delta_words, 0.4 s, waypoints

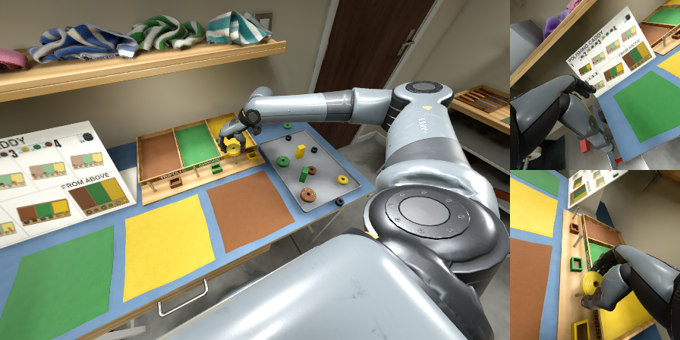R -86 468 474, 0 100 -1, -99 0 13, 49, tips 17 11 124, 26 75 125, 6 78 124, -14 42 56. L -627 285 -79, 0 100 1, 43 1 -90, 96, tips 17 13 122, 29 -106 123, 6 -107 125, -18 -107 121. Base. Head -26 52. Camera 1391, 0 78 62, 100 0 0

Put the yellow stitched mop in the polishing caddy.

R right 3 down 9 near 1 close 15t502520498i499489498m500491498r500499500 L right 0 B500500500 E501500
